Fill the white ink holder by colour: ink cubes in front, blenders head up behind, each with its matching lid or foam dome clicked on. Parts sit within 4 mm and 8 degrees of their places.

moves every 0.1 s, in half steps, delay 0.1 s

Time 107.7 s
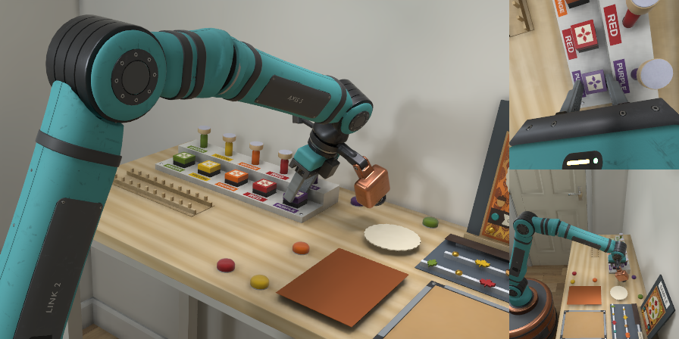C522 R528640561468591524560500580043

hold
hold
R499482498499498498500
R498466491499494496500
R500450463496478488500
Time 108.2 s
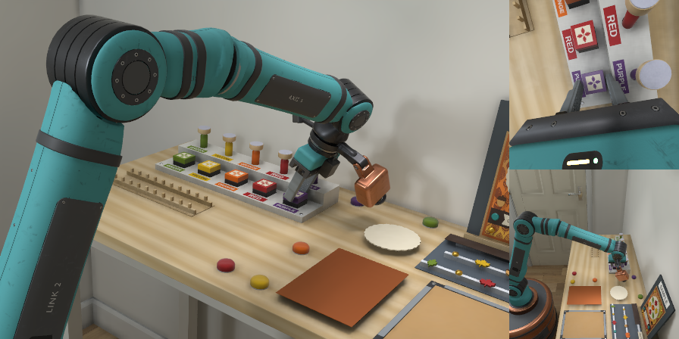C522 R528639561468592524560500580043

R501444427494462479500
R500452390493446470500
R502466362492436466500
R501484347490432463500
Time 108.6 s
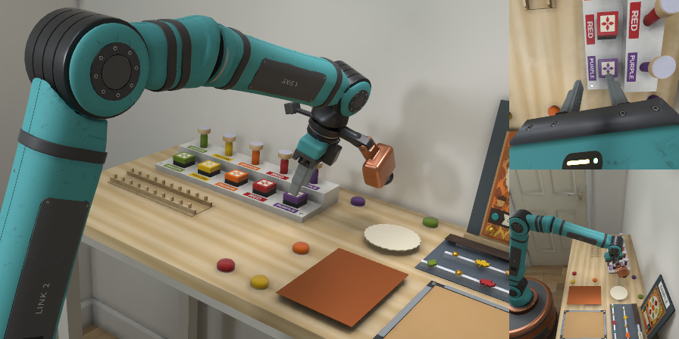C522 R528632549475596515541496591043

R502498342490430463500
R502514349490432463500
R501526364491438467500
R500538403492454476500
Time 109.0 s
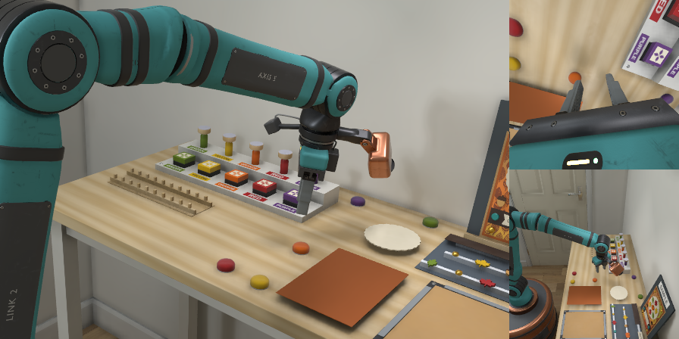C522 R529632525491600504503497600043

R500544443494472485500
R499536476
R500524493
hold
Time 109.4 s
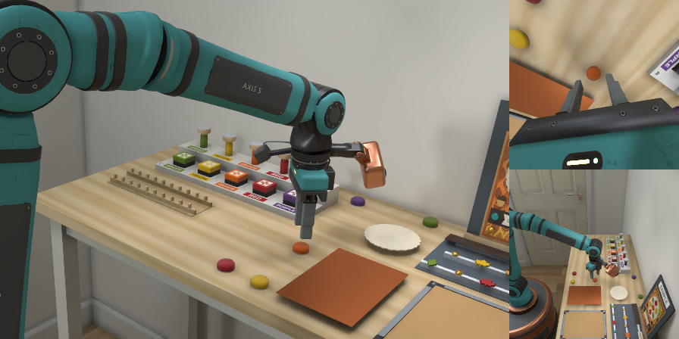C522 R529638515499600500486500599043

hold
hold
hold
R499516498502500499497
R499534498502500499497
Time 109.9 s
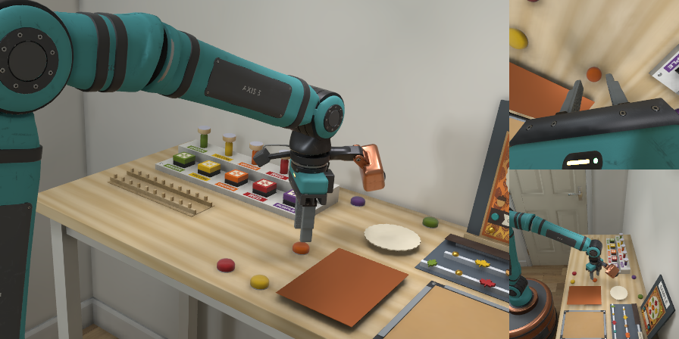C522 R529639515500600500486500599043

R497542500
R497536500
R497522500
R499512498
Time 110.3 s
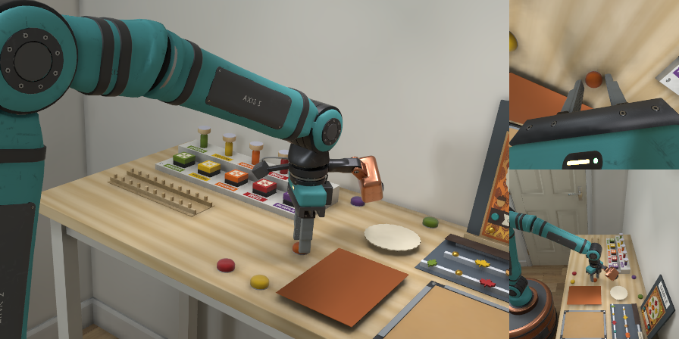C522 R529646515500600500486500599040

R499504498
hold
hold
hold
R497498500500498500494
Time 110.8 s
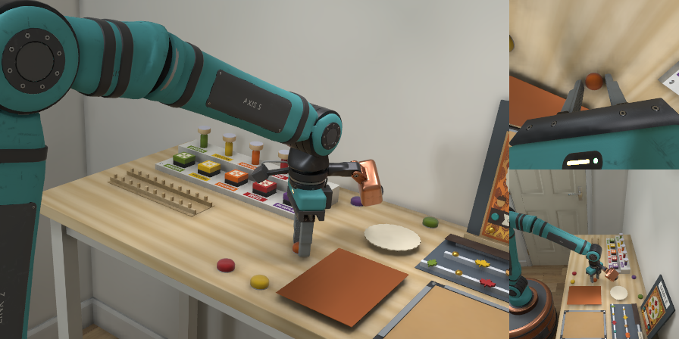C522 R529647515500600500486500599040

hold
R497498500500500500494
hold
R499496498500500500494
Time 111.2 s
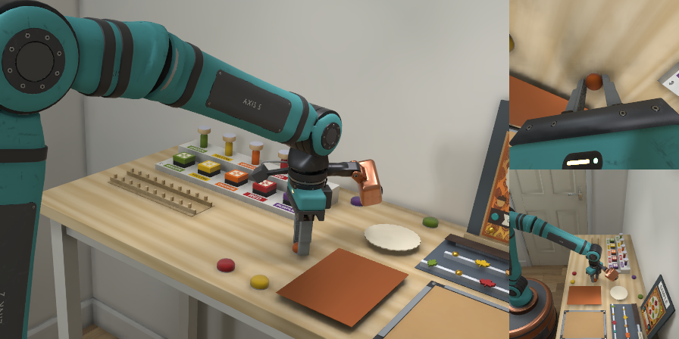C522 R529647515500600500486500599030

hold
R499498498500500500494
hold
R498490501500496500494
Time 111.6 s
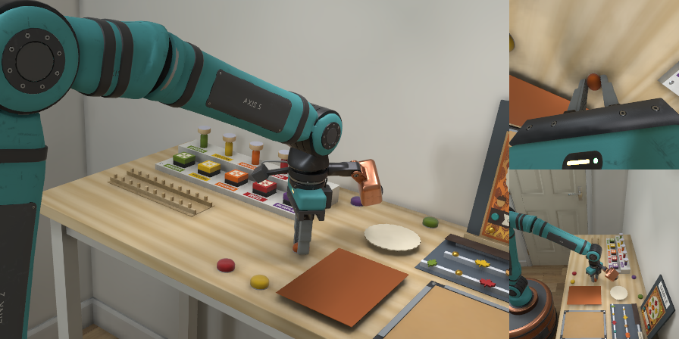C522 R529647515500600500486500599025

R498474507500490500500
R492454526500474500500
R483436555500450500494
R475424586500428500500
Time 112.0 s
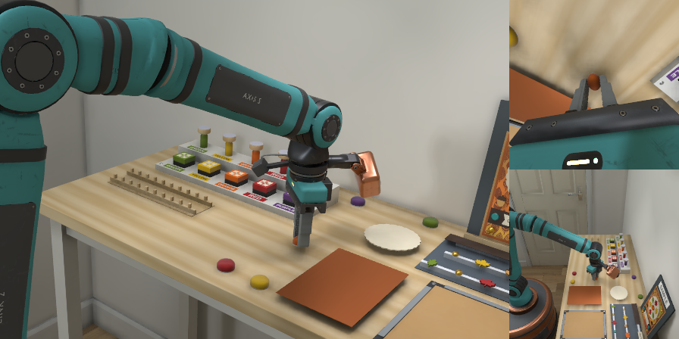C522 R529643517500600500478500597022

R466420615500410500504
R462420633502400499500
R458424644502396499504
R457428649501396502500
